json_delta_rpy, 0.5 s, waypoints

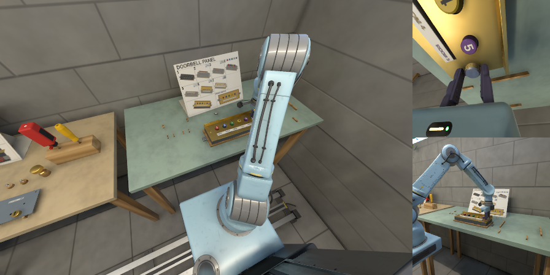R 455 -314 62, 2 -1 -100, 100 -9 2, 31. Base. Camera 10 157 615, 57 -23 -79, -38 -93 0

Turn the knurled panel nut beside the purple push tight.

{"arm": {"position": {"x": -7.5, "y": 15.2, "z": 0.0}, "rotation": {"roll": -0.2, "pitch": 0.9, "yaw": 64.2}}, "base": {"forward": 0.0, "left": 0.4, "turn_left": 0.0}}
